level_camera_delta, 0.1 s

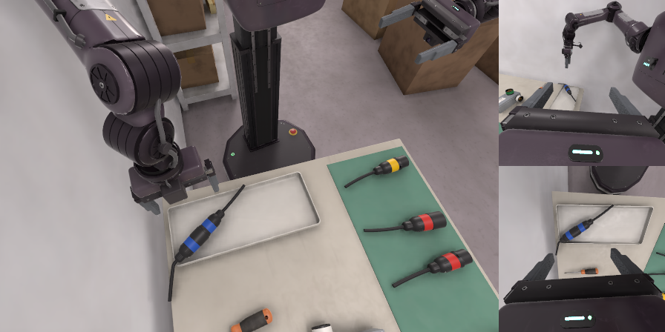R -159 481 203, 0 100 0, 93 0 37, 110. L 287 378 493, -93 7 -37, -37 -3 93, 110. Camera 757, -6 87 48, 100 7 0

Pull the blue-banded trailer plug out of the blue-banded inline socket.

R500501500500498500500 L497501498
